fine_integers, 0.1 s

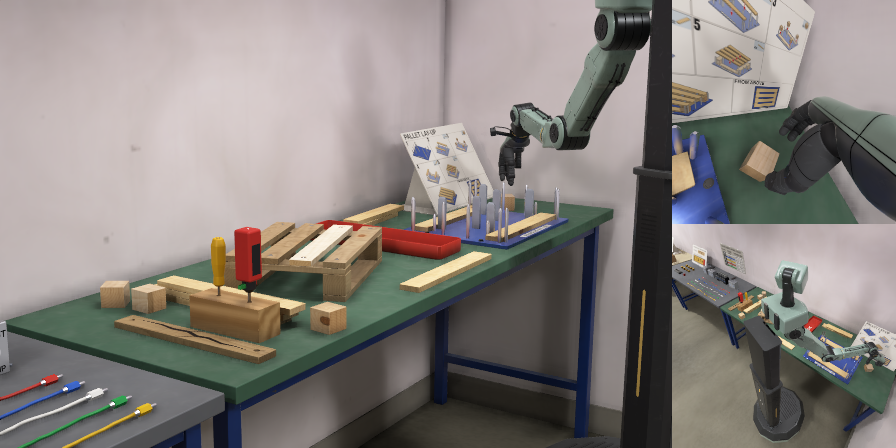R 744 -331 959, 0 0 -100, 80 -60 0, 70, tips 19 11 149, 30 100 150, 9 100 150, -13 49 80. Base. Camera -1452 2140 1496, 77 -60 -21, -62 -79 0
74350,-33065,95911,28096,13992,-15,7010,1920,1101,14909,3044,10014,15011,857,10027,14972,-1345,4867,7992,0,0,0

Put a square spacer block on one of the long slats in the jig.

74348,-33061,95313,28085,13994,-5,7020,1931,1118,14911,3042,10031,15012,859,10065,14971,-1344,4866,8002,1,-1,0
